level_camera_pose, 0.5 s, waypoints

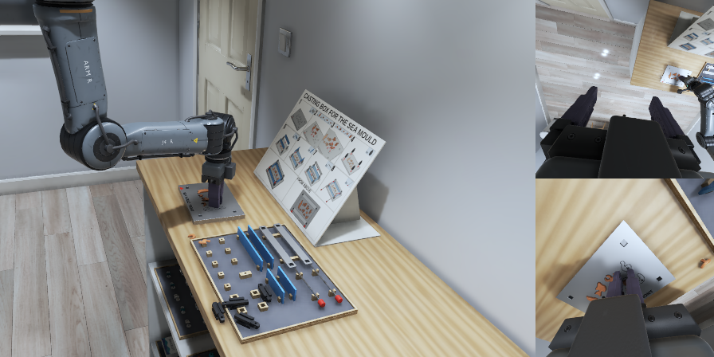R -90 635 1137, -1 100 1, -24 0 -97, 11. L -208 110 1577, 0 100 0, 40 0 -91, 94. Base. Camera 665, 3 44 90, 100 -8 0
R477659534499600501476500403011 L448528644500600500540500409094 B500500500

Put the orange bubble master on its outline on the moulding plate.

R476659533499600501419500441009
